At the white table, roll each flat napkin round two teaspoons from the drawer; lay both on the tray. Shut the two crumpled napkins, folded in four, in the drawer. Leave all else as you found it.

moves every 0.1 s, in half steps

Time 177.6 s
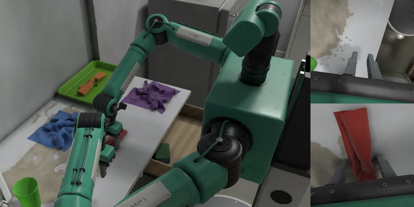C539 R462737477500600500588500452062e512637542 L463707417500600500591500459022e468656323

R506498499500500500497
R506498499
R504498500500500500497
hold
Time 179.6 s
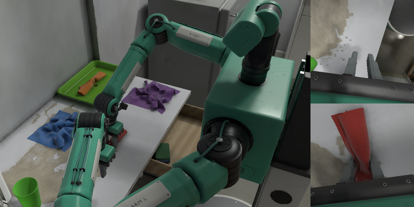C539 R463737476500600500588500453032e512637542 L463707417500600500591500459022e468656323

R503498501500500500497
hold
R501498502500500500497
hold
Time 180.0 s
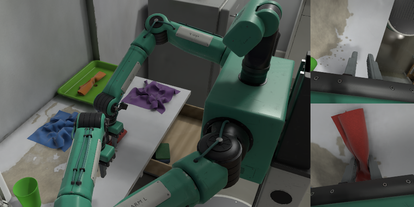C539 R463737476500600500588500453026e512637542 L463707417500600500591500459022e468656323

R502498499500500500497
hold
R503498501500500500497
hold
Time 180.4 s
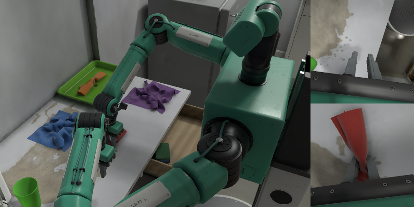C539 R463737476501600500588500453020e512637542 L463707417500600500591500459022e468656323

R503500501501500502497
hold
R503498501500500500497
hold
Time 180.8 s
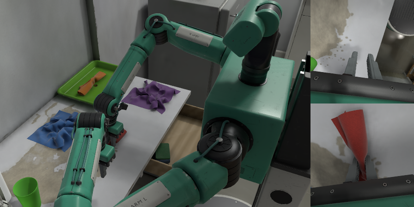C539 R463737476500600500588500453014e512637542 L463707417500600500591500459022e468656323

R503498501500500500497
hold
R502498499498500501497
hold
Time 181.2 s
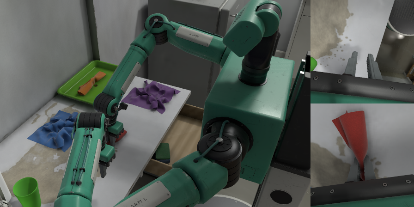C539 R463737476500600500588500453009e512637542 L463707417500600500591500459022e468656323

R503498501500500500500
hold
hold
R502472504
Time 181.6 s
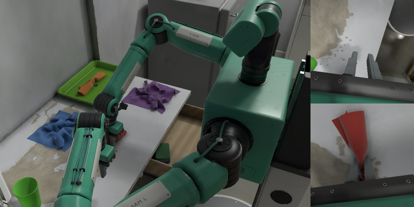C539 R463737476500600500588500453009e512637542 L463707417500600500591500459022e468656323

R503444505
R503432512500498500500
R505438515
R504448518500498500500
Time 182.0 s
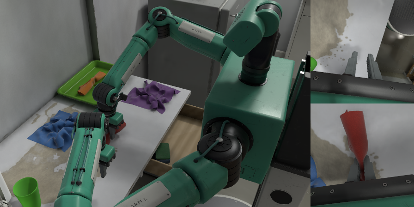C539 R463725478500600500588500453009e515631545 L463707417500600500591500459022e468656323

R504458522
R503468530500498500500
R501474541501498502500
R501480555501498502500e526488532
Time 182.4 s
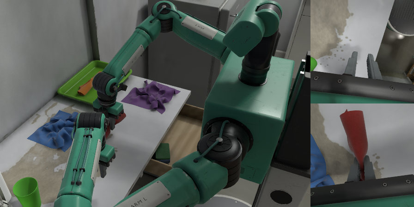C539 R463718484500600500589500455009e519627550 L463707417500600500591500459022e468656323

R502482570501498502500e531490539
R498482582e536496545
R498484591500496500500e542498549
R497486598501496502500
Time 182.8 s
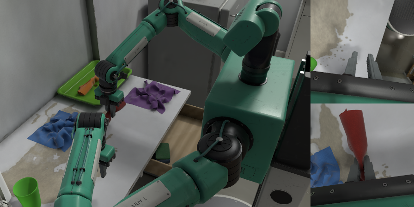C539 R462715498499600501590501456009e527625560 L463707417500600500591500459022e468656323

R496488601
R494488602501498502500
R494490602
R492494596501498502500
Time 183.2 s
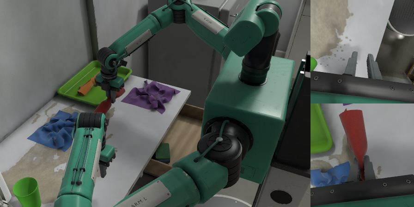C539 R460713522498600501591502458009e536626569 L463707417500600500591500459022e468656323

R491496590501498502500
R489498586e519510518
R487502586501498502500
R481506588
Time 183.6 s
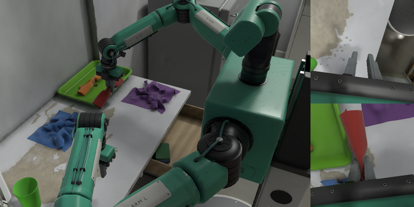C539 R457713541497600501591504459009e541628574 L463707417500600500591500459022e468656323

R481510593500498500500
R478512594
R477514592501498502500
R478516585
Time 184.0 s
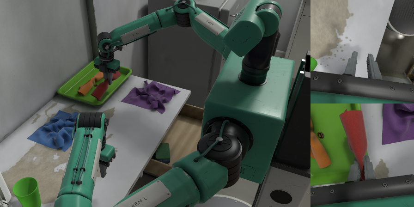C539 R451716560497600501592503460009e542634576 L463707417500600500591500459022e468656323

R480518580
R481520568501498502500
R482520557
R488520541501498502500
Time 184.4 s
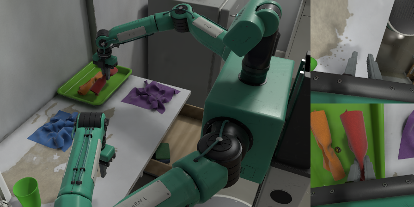C539 R447720576496600501592504461009e539640575 L463707417500600500591500459022e468656323

R495520527
R499520512
R499520503503500501500e490510492
R500522500e490510492
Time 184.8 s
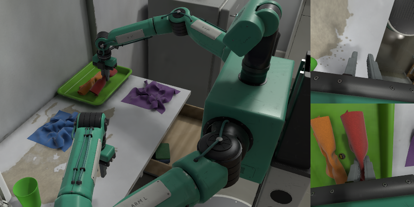C539 R446725579496600502592505462009e538643575 L463707417500600500591500459022e468656323

R502526499e492512493
R504530500
R504528498
R504530498
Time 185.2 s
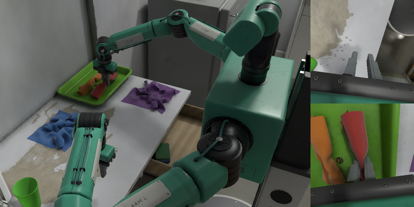C539 R446731579496600502592505462009e537646574 L463707417500600500591500459022e468656323

R504528498
R504518498
hold
hold
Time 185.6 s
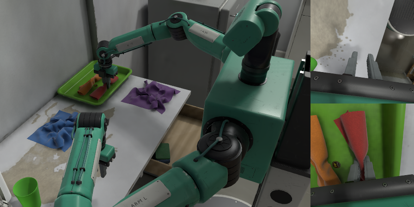C539 R446736579496600502592505462009e536648574 L463707417500600500591500459022e468656323

hold
hold
R502498499498500501513
hold
hold
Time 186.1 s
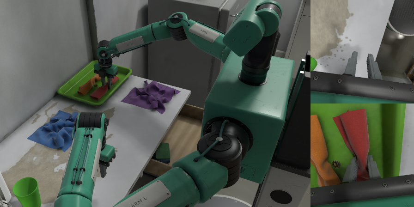C539 R446736579495600502592505462022e537648574 L463707417500600500591500459022e468656323

hold
R503496501500500500520
R503494501
R502488499
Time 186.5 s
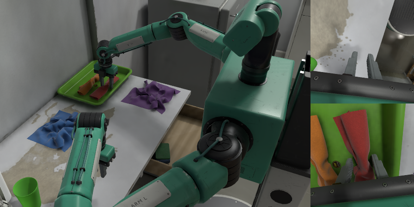C539 R446735579496600501592505462042e537648574 L463707417500600500591500459022e468656323

R504478498
R504468498
R504458498
R504450498
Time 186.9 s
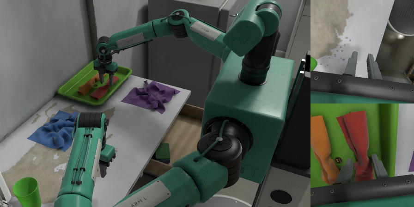C539 R446729579495600502592505462042e538645575 L463707417500600500591500459022e468656323

R504444498
R506446495500500500504
R506448489
R502450477499502498506
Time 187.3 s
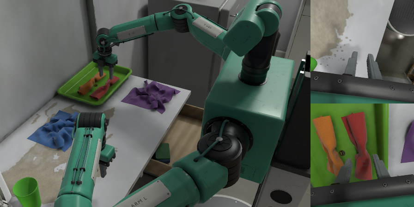C539 R447718578495600502592505462046e540639576 L463707417500600500591500459022e468656323

R500450462498502496500
R498450448498502496504
R497450435498502496500
R496450425498502496505e478468477
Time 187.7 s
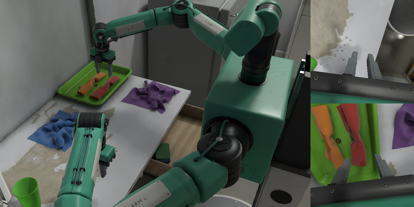C539 R446708568498600501592502460055e539633574 L463707417500600500591500459022e468656323

R494448417498502496500e476462472
R497454427498502496500e477472475
R500474456
hold
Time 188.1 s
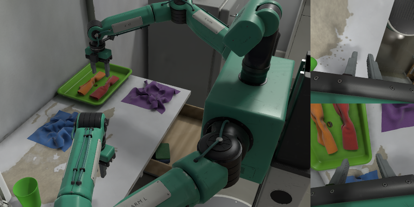C539 R445700553500600500591500459060e536627570 L463707417500600500591500459022e468655323

hold
hold
R497498475500484500497 L481498522500484500500
R491500451500468500500 L461498544500468500500e469498547
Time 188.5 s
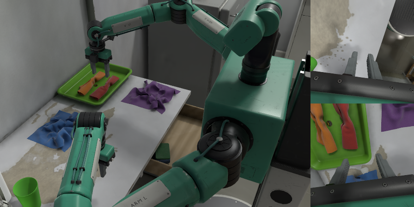C539 R445700552500600500593500463057e536627569 L461707418500600500593500462022e467656325

R488504441500460500497 L454500557500460500500
R489508443500460500500 L455500556500460500503
R492508444500460500497 L459500554501460502500
R491508447500462500500 L460500552501460502500
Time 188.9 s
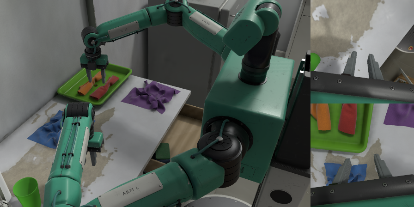C539 R442702540500600500600500491051e531628565 L451708430501600500600500491025e460656337

R493510451498460501497 L459502550501460502500
R492512453498460501500 L459504550500462500500
R493514457500462500497 L463504548500462500500
R494514459500462500500 L465502547501460502500e482500552
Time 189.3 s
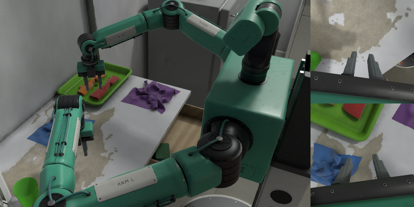C539 R440704529500600500598500520045e527630562 L442709440501600500598499519025e455657348

R498514463500460500497 L467504544499460503500e483498554
R498514468500460500500 L469504543499462503500
R498518472498464501497 L471506542501464502500
R498520472498468501500e484512485 L471510542501468502500
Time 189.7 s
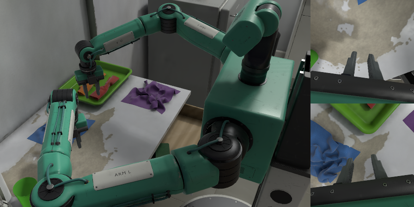C539 R440707523501600500590499544039e524633559 L436710448500600500590500543025e452658357

R501522473500470500497 L473516541500470500500
R501524473500468500500 L472518539500468500500
R500530476500468500497 L474524539501468502500
R499532478500468500500 L476528538501468502500
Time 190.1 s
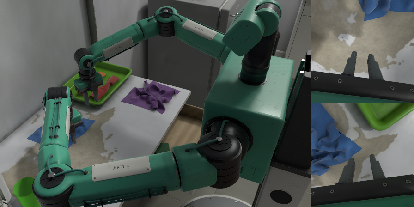C539 R439714517501600500575500566033e521636556 L428714458500600500576500566025e451660367

R500534480500470500497 L477532537501470502500
R502536479498470501500 L477534535501468502500
R501538484498468501497 L478536534501468502500
R502540486500468500500 L480538533500468500500
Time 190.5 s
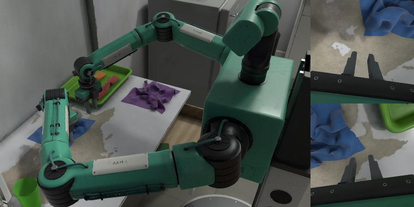C539 R439722513501600500559500581027e519641555 L423722465500600500558500581025e450664376

R503542488501468502500 L480540533500470500500e502520547
R505542491501472502500 L483538530501472502500e503518540
R505526496500482500500 L491524518501482502500e503512525
Le501502511
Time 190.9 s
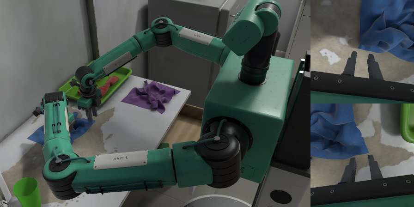C539 R439730511500600500542500591027e518646553 L419730471500600499542500591025e450667383

hold
hold
hold
hold
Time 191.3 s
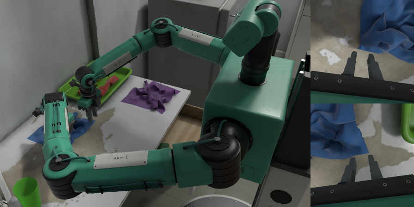C539 R439730511500600500541500591027e518646553 L419730471500600500542500591025e450667383

R497512503 L502512504
R494524505500500500497 L502524508
R494526505 L500526509
R495520504 L498520505
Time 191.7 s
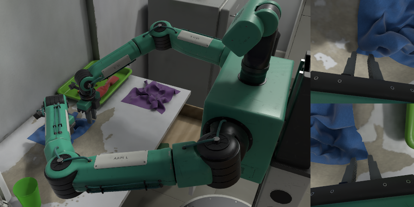C539 R438734512501600500541500591024e517649552 L419734473500600500542500591025e451669385

R501516502 L501514502
R502512499 L502510499
R502506499 L502508499
R502504499 L502506499
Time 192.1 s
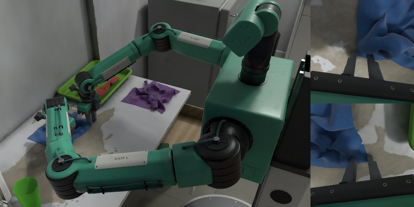C539 R438737512500600500541500591024e517651552 L419737473500600500542500591025e451670385

hold
hold
hold
R503504501500500500496 L502500499500500500495
hold
